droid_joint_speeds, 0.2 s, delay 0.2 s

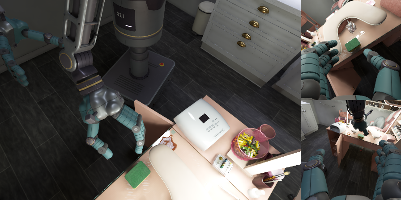R joints 28 56 14 94 44 58 -59, 691 -33 1016, 2 94 -33, 99 3 14, 202, tips 0 -119 232, 37 116 235, 0 116 235, -37 116 235. L joints -3 59 -10 96 81 -51 27, 815 420 910, 34 66 -67, 65 -68 -34, 99, tips 0 65 232, 37 -62 235, 0 -62 235, -37 -62 235. Torso joints 173. Camera 930 566 1534, -47 -21 -85, -48 88 5

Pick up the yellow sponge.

[0.00, 0.00, 0.00, 0.00, 0.00, 0.00, 0.00, 0.00, 0.000, 0.000, 0.000, 0.000, 0.000, 0.000, 0.000, 0.000, 0.000, 0.000, 0.000, 0.000, -0.06, 0.40, 0.04, -0.61, 0.42, -0.48, 0.09, 0.51, 0.000, 0.000, 0.000, 0.000, 0.000, 0.000, 0.000, 0.000, 0.000, 0.000, 0.000, 0.000, 0.000]
